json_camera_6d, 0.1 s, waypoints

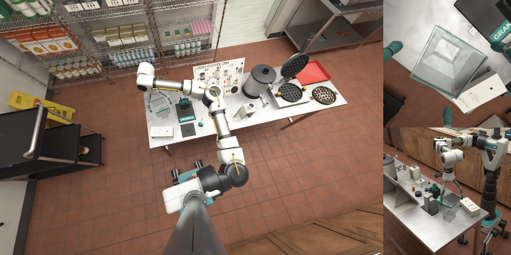R -240 -184 939, 0 36 93, 43 84 -32, 162, tips 0 -88 199, 75 44 200, -75 43 200. Camera 1004, 0 -36 -93
{"arm": {"position": [-0.240, -0.184, 0.939], "rotation": [0.903, -0.400, 0.158, 0.430, 0.843, -0.323], "gripper": 0.162, "thumb": [0.000, -0.088, 0.199], "index": [0.075, 0.044, 0.200], "middle": [-0.075, 0.043, 0.200]}}

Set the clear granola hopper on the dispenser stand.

{"arm": {"position": [-0.239, -0.171, 0.973], "rotation": [0.905, -0.396, 0.155, 0.426, 0.845, -0.325], "gripper": 0.161, "thumb": [0.000, -0.088, 0.199], "index": [0.075, 0.044, 0.200], "middle": [-0.076, 0.044, 0.200]}}
